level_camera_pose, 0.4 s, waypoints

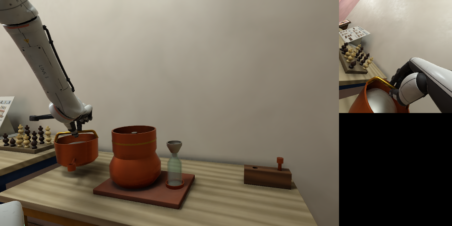R -428 178 908, -17 80 58, -22 -60 77, 5, tips 21 49 176, 34 76 178, 8 76 177, -14 60 80, -31 59 72. Camera 371, 0 12 99, 100 2 0
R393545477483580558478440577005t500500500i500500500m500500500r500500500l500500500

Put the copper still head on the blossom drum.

R396525476476581554467441573000t504539484i496482492m499483490r500501499l501500500
